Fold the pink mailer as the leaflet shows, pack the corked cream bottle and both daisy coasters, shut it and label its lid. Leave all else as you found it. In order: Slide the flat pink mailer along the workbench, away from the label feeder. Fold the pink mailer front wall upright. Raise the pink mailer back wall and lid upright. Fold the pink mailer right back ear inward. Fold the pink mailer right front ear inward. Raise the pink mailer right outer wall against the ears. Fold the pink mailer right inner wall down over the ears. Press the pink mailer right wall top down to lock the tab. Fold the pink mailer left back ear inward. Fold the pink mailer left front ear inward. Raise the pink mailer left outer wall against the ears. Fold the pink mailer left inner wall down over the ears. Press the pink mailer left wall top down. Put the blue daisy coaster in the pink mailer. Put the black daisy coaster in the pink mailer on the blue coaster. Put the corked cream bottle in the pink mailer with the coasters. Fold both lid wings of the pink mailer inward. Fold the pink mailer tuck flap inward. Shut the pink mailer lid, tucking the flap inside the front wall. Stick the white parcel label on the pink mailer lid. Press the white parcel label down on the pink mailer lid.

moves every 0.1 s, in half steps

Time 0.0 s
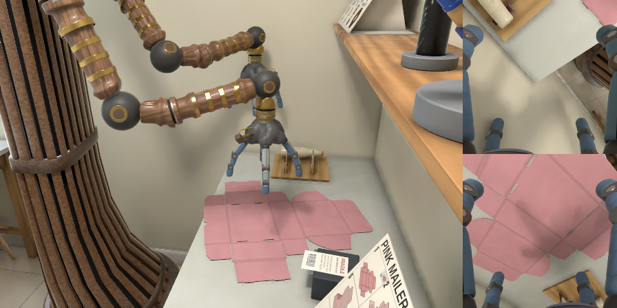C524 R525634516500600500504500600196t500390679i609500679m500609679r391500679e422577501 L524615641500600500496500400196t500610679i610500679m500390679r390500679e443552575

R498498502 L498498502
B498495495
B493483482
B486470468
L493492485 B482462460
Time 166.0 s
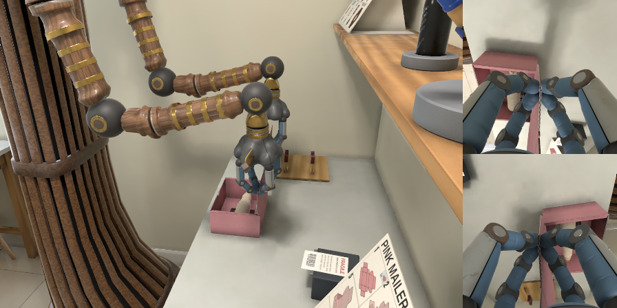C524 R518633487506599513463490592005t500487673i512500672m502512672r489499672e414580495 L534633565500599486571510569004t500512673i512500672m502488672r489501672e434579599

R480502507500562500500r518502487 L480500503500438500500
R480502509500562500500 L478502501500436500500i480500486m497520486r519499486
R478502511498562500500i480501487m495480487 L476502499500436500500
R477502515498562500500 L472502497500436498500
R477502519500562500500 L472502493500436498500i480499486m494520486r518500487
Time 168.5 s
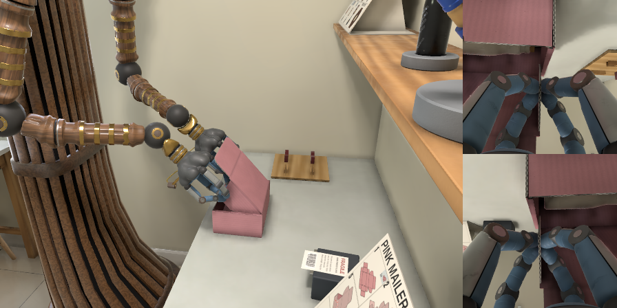C524 R493649506575565485560444557005t500487673i511500672m501511672r489499672e344578493 L503650557575565487464556575004t500512673i511500672m501489672r489501672e390579647

R486524505497498480500t501508495i486501490m496485490r514502491 L486520501497502480500
R492514504t500503498i495500497m499495497r505501497 L492510500497502488500
R494506500500500496500t500499500i501500500m500501500r500501500
R496504500t500499500i501500500m500501500r499500500 Lt501488492m494520485r519497486
Rt500498500i502500500m500501500r499500500
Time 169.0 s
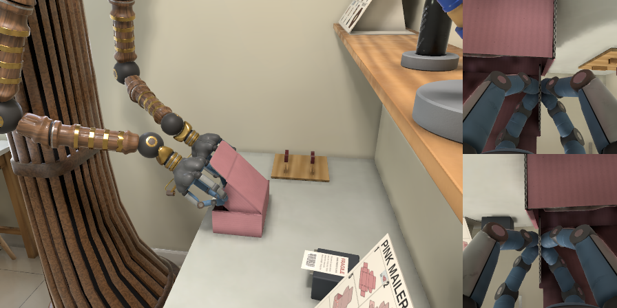C524 R492651506579559484556440558009t500486673i513501673m501513673r487499673e340576496 L502652557579559485469560574004t500512673i511499672m501489672r489501672e388579648

Rt500498500m500501500r499500500
hold
Rr499500499 L498500500
R496498500t500499500m500500499
R486486503498498500500
R472472505
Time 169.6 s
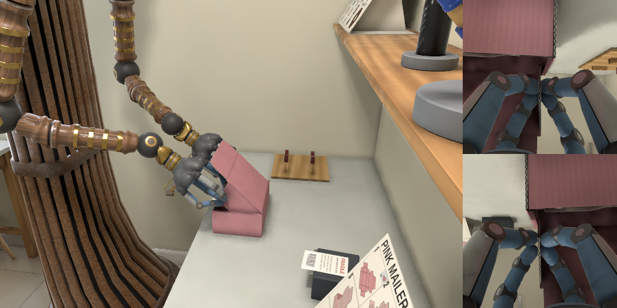C524 R491651506579559484556441558012t500483674i514501673m501514672r485498672e339576496 L502652557579559485469560574004t500512673i511499672m501489672r489501672e388579648

R456456508500496504500t500501499
R442444511500492508500r501501499 Lt501488492i481499487r519496486
R435434515505490512500t500497502i505499502m500505503r496501502
R435428521507490516500t500493504i509499504m500509505r492501505
R451418532505494512500t500492505i510499505m499510506r490501506
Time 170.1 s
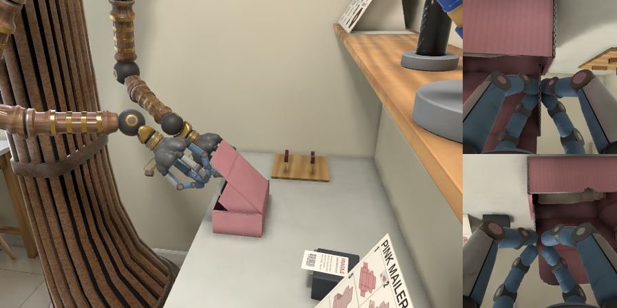C524 R475635511574567492557444561018t500480675i518500674m501518674r482499674e326569486 L502652557579559485469560574004t500512673i511499672m501489672r489501672e388579648

R472414543498502506500t500493503i508500504m499508504r492501504
R498418552488512505500t500496502i505500503m499505503r495500503 Lt501488492
R523426555480522505500i503500501m500503501e561538555 Lt501488492r519495486
R536448542476526505500t500499501i502500501m500502501r498500501 Lt501488492
R539472526478524505500 Lt501488492
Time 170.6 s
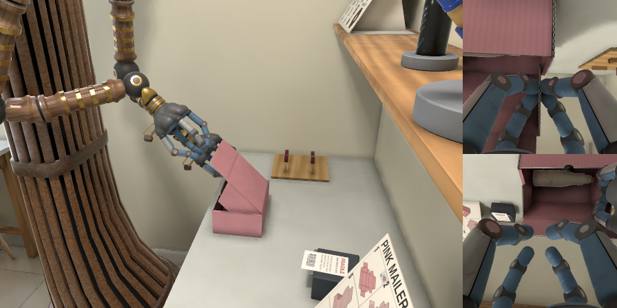C524 R475615523568569475567455559034t500473678i526500678m500526679r474500679e334574495 L501652558579559485469560574004t500512673i511499672m501489672r489501672e388578648

R527486511486514503500 Lt501488492
R508494502 Lt501489492i482499487m494521484
R498498498500502500500i501500500 Lt501489492
Lt501489492
R498500500 Lt501489492
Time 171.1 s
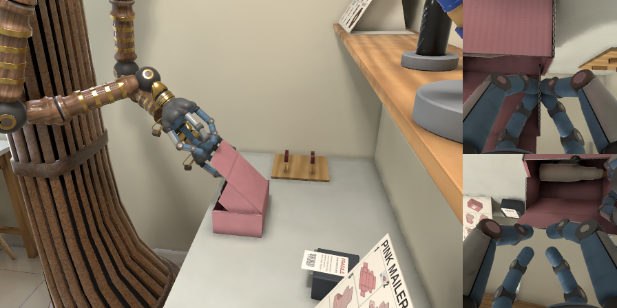C524 R478613524565568466572460557034t500473679i527500679m500527679r473500679e342577498 L502652557579559485469560574004t500512673i511499672m501489672r489501672e388578648

Lt501489492
Lt501489493
R506508498500498498500 Lt501486490i477499483m494525480r523495482
R516524493500498496500 Lt501485490m494526479r524495482
R522532493500498494500t500502499i498500499m500498499r502500499 Lt501485490m494527479
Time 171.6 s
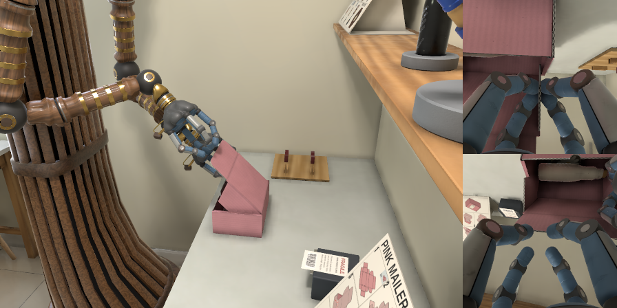C524 R480616524566567467571459557034t500473679i527500679m500527679r473500679e343577498 L502652557579559485469560574004t500512673i511499672m501489672r489501672e388578648

R524532493t500507497i491500496m500491496r509500496 Lt501485490
R524526495500500498500t500504500i496500500m500496500r504500500 Lt501485489i476499482r525495481
R522522495t500506497i490500495m500490495r510500495 Lt501485489m494527478
R518518497t500498502i503500502m500503502r497500502 Lt501485489
R512514497t500500501i500500501m500499500r500500501 Lt501485490
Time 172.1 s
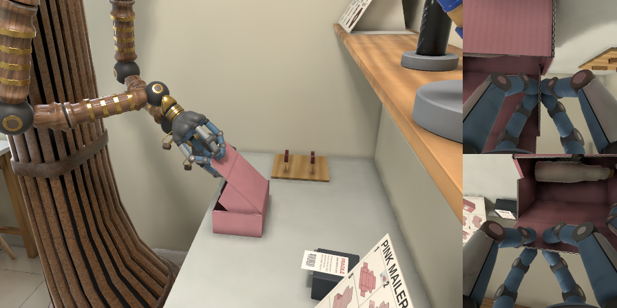C524 R487624522568566467570458558020t500479677i519500675m500518676r481500675e347579499 L502652557579559485469560574004t500512673i511499672m501489672r489501672e388578648

R506508498t500506497i492500496m500492496r508500496 Lt501492495i487500492m496515490r513497491
Rt500518489i476500485m500476485r525500485 Lt500501500i499500500m500501500r501500500
Rt500500501i502500502m500502502r498500502 Li501500500m500499500r499500500
Rt500493504i508501505m500508505r492500505 Lt500502500i501500500m500499500r499500500
Rt500503499i494502497m500494497r506500497 Li502500499m500498499r498500499
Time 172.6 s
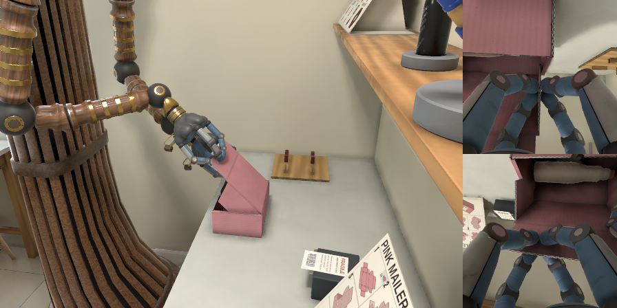C524 R488625522568566467570458558015t500482677i517499676m500516676r483500676e348579499 L502652558579559485469560574008t500514673i513499673m501487673r487501673e388578648

Rt500519488i473501482m500473482r527500481 Lt500501499
Rt500526483i465500474m500465474r535500474 Lm499499500
Rt500519487i471501478m501472479r529500478 Lt500501500
Ri473502480r528500479 L492494500m499500500
L478484503
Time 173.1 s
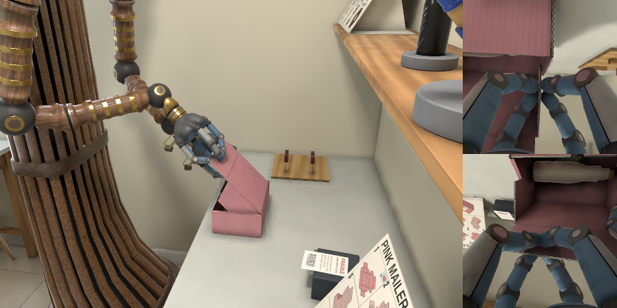C524 R488625522567566467570458558003t500488674i511499673m499510672r489500673e348579499 L502652558579559485469560574011t500515673i514499672m501485673r486501672e388578648

L462472506
Ri474503480 L452464506
L459466524t500501500i501500501m500499501r498499501e482482541
L476474549t500505503i506501504m500494504r493499504e480478549
L491480570t500508504i509501505m500491505r491499505e474472553
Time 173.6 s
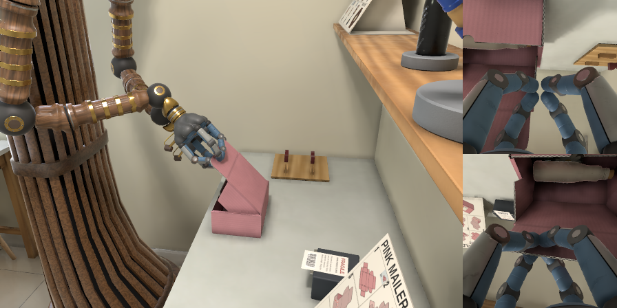C524 R488625522568566467570457558003t500488674i511499673m499510673r489500673e348579499 L492644564579559485469560574014t500517674i516499673m500484673r484501673e382574658

L502486582t500508505i509501505m500491505r491499505e475468555
R494506500498500496500 L519496569496496508500t500501504i502500504m500499504r498500504e494480538
R484518501497500488500 L540508538487488523500t500493502i493500502m500507502r507500502e531500515
R476530503497500482500 L557516515482484533500t500489501i490500501m500511501r510500501e554514493
R468542504495500474500t500517488i474504480m501473479 L562520507480484539500t500494498i493500497m500508497r507500497e555522477
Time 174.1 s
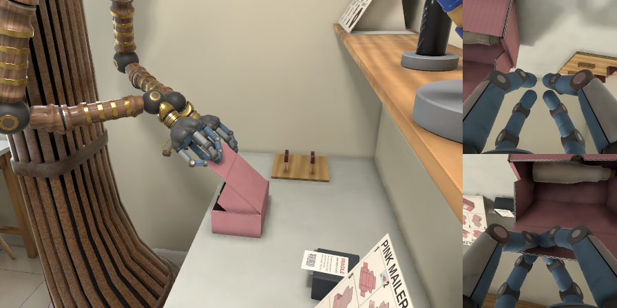C524 R485628523572560466567453558003t500488674i511499673m499510673r489500673e343577498 L499644579570569485455560566016t500517679i518500679m500482680r482500679e385571666

R464552504494500468500 L562520509480484543500t500498499i498500499m500503499r502500499e552526465
R464560504495500468500 L564520509478482543500t500496498i495500497m500505497r505500497e554528453
R466564504495500470500 L564522509478480543500t500486493i482500490m500518490r518500490
R470564505495498470500 L564524507478480541500t500499501i500500501m500501501r500500501
R474564503495498472500 L564522501478478539500t500498499i497500498m500504498r503500498
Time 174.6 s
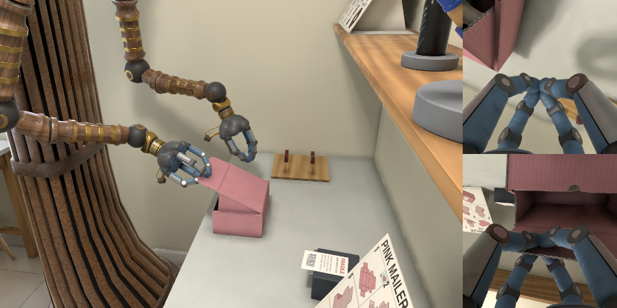C524 R477642524586534463551439561003t500488674i511499673m499510673r489500673e339576495 L517652581541588478423547543002t500511677i511500676m500489677r489500676e400579650

R480558503495500476500i474505480r528499479 L556520495482478535500t500501500i499500500m500501500r500500501
R486550501497500480500 L546516492485478529500t500501500i501500501m500499500r498500501
R490544500497500484500 L542516492487476525500t500499500i499500500m500502499r501500500
R492536500497500488500 L539516486489474525500t500496499i496500498m500505498r504500498
R492530500500500490500 L539516482489472525500t500489494i485500491m500516491r515500491
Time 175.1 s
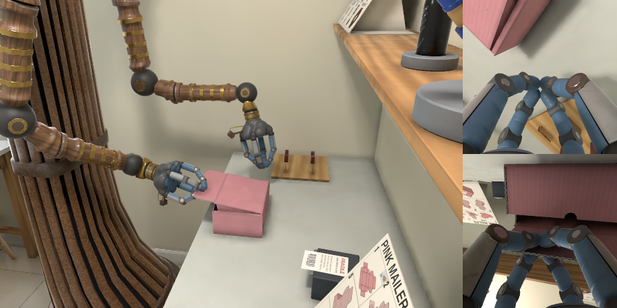C524 R474655525591516462538433564004t500488674i511499673m499511673r489500673e350580494 L530657579520593469405526517004t500512678i513500678m500489678r487500678e414584617

R494516500500500496500 L543516476491470524500t500483490i477500485m500523485r523500485e569486391
R498496500500500504500i474506480 L547516474491466524500t500501501i502500501m500498501r498500501
R502482498502500508500 L551516472491464526500t500499500i500499500m500501500r500499500
R504472498502500510500 L551520468489462529500t500500499i499500500m499500500r500501500
R506468498503500512500 L553520468489460529500t500501500i500500501m500498501r500500501
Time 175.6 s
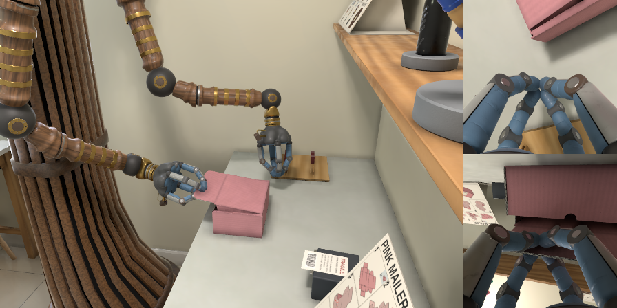C524 R474655525591517462539433563003t500488674i511499673m499510673r489500673e349579494 L542662572508593463401503488003t500512678i513500678m500489678r487500678e437576591

R506468500503500514500 L553520468489460529500
R506466500503500512500 L548520456489462527500
R506468500502500510500i474507480r528499478 L539520438489464525500
R506468500500500510500 L520520419493472516500
R506468500500500510500 L498516406496486504500
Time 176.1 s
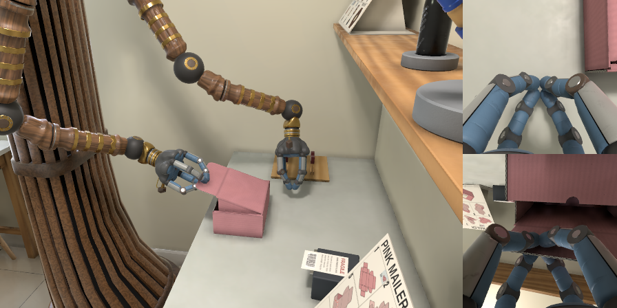C524 R476646524588529463547437562003t500488674i511499673m499511673r489500673e341576494 L555669557498588453415474455007t500513679i514500679m500487679r486500679e462563583

R508468500502500510500 L479512399498496496500
R508468498502500510500 L473508397500498494500
R510470498502500510500 L471510399500500494500
R514470497502500510500t499516489i474508480m501472478 L471512399500500494500e484492463
R514470497500500510500 L468514417500500494500
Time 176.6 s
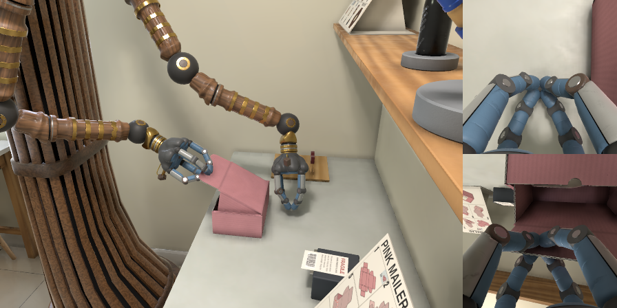C524 R479638524584540464554441560003t500488674i511499673m499511673r489500673e337575496 L550673529502588452416475452007t500513679i514500679m500487679r486500679e457562574

R514472497500500508500 L458516456
R516472497502500506500 L457514490
R516470499500500504500 L472506501498500498500
R516472499 L484500503
R518474499 L490498504
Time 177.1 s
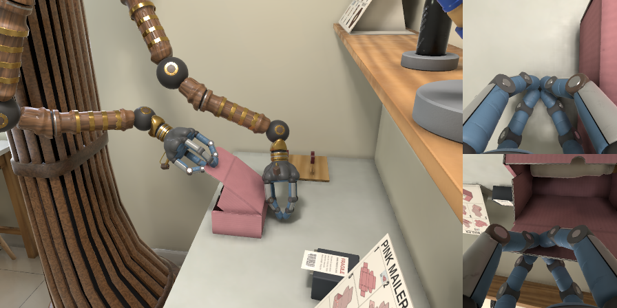C524 R483631523581546464558445560003t500488674i511499673m499511673r489500673e338575497 L542676520504588452415477452007t500513679i514500679m500487679r486500679e448565572

R516480499t499516489i474510480m501471477r529498478 L492498502
R508490500 L494500502r501500500
hold
hold
hold
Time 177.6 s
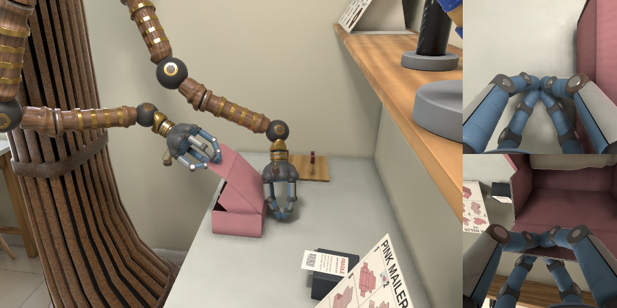C524 R486628522581546464558445560003t500488673i511498673m499511673r489500673e339576497 L541676520503587452415477453007t500513679i514500679m500487679r487500679e448565572

R502504500499502488500
R504510500497502476500
R508520500494500466500t499515490i474511480r529497477
R516532499492500460500 Lr501501500
R524544497492500458500
